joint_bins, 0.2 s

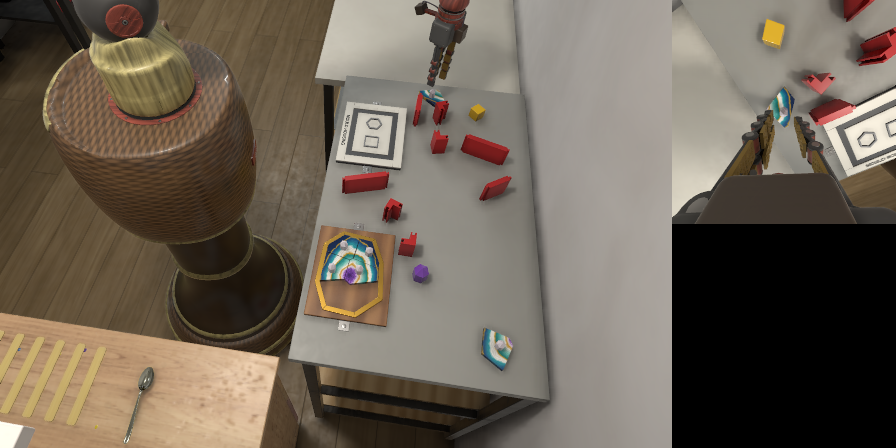R joints -26 50 27 62 0 41 61, 668 314 937, 0 -1 -100, -57 -82 1, 33. Torso joints 418. Base. Camera 398 -677 1792, 0 51 -86, 100 1 0

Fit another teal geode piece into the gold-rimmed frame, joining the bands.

127 132 127 124 128 128 131 63 128 128 128 128
